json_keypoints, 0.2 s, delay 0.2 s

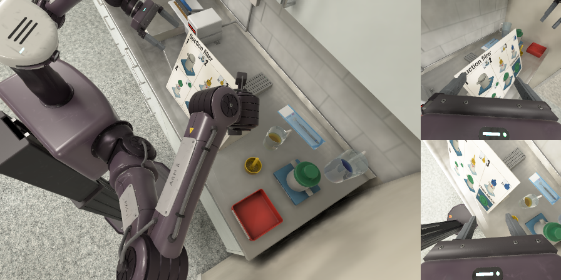R 343 -340 323, 32 27 -91, 66 -75 1, 66. L 473 56 312, 32 -78 -54, -93 -35 -4, 110. Base. Camera 39 -499 900, 34 25 -91, 66 -75 4
{"right": {"points": [304.3, -372.3, 432.1, 314.5, -307.6, 322.7, 371.8, -372.0, 323.9]}, "left": {"points": [434.0, 150.0, 376.8, 411.9, 33.4, 309.4, 533.3, 79.4, 315.2]}, "base": [0.0, 0.0, 0.000]}

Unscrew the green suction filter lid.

{"right": {"points": [320.3, -402.2, 415.8, 341.9, -339.0, 307.2, 378.7, -416.8, 303.4]}, "left": {"points": [433.9, 149.9, 376.7, 411.8, 33.3, 309.4, 533.2, 79.3, 315.3]}, "base": [-0.3, 0.0, 0.000]}
